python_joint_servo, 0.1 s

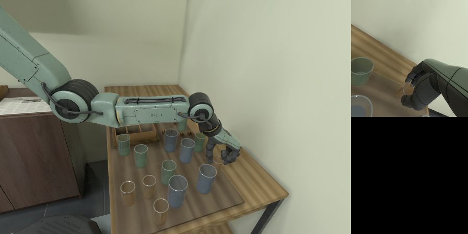R joints 70 36 62 6 -61 -10, 362 -673 885, 0 0 -100, 47 -88 0, 36, tips 19 28 149, 31 82 150, 8 83 150, -13 48 78. Torso joints 699. Base. Camera -159 -619 1331, 84 21 -50, 30 -95 10
arm.servo_j([1.224, 0.621, 1.086, 0.097, -1.070, -0.166])
arm.gripper.move(0.036)
arm.move_thumb(0.019, 0.028, 0.149)
arm.move_index(0.031, 0.082, 0.150)
arm.move_middle(0.008, 0.083, 0.150)
arm.move_ring(-0.013, 0.048, 0.078)
torso.move(0.699)
base.move(0.000, 0.000, 0.000)

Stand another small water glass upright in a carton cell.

arm.servo_j([1.224, 0.622, 1.091, 0.097, -1.077, -0.165])
arm.gripper.move(0.020)
arm.move_thumb(0.020, 0.038, 0.147)
arm.move_index(0.030, 0.077, 0.149)
arm.move_middle(0.008, 0.078, 0.149)
arm.move_ring(-0.013, 0.048, 0.074)
